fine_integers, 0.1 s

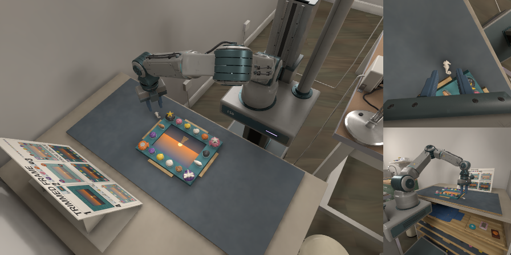R 381 -318 73, 1 0 -100, -86 51 0, 35. Base. Camera 817 228 864, -45 -37 -82, -59 81 -4
38057,-31796,7310,-15472,27269,9,3500,0,0,0

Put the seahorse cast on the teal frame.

38087,-31694,5257,-15424,27296,0,3500,2,9,-1
